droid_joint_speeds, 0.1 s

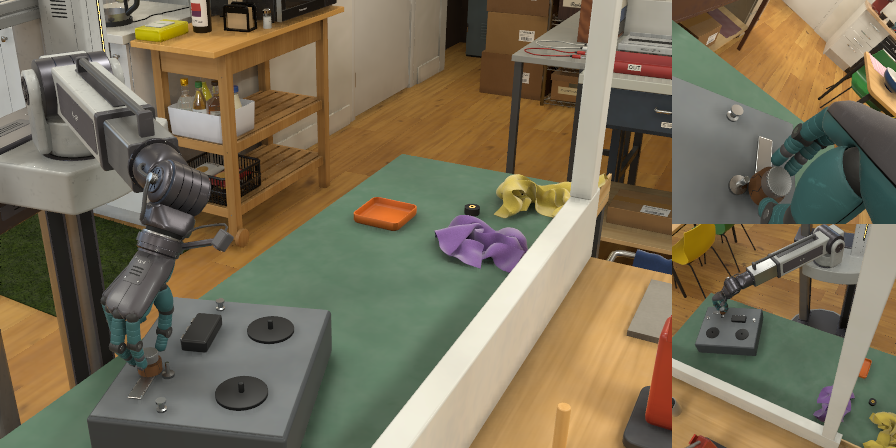R joints 39 89 112 -33 -73 68, 503 -483 123, 1 2 -100, -20 -98 -2, 30, tips 15 25 122, 24 70 123, 6 70 123, -9 31 78, -18 32 70. Torso joints 713. Base. Camera 1107 -1296 777, -33 84 -43, 93 36 -1

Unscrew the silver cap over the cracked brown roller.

[-0.07, 0.00, 0.240, -0.06, -1.37, 1.84, 0.74, 0.000, 0.000, 0.000, 0.000, 0.000, 0.000, 0.000, -0.018, -0.001, 0.000, 0.000, 0.000, 0.000, 0.000, 0.000, 0.000, 0.000, 0.000, 0.00]
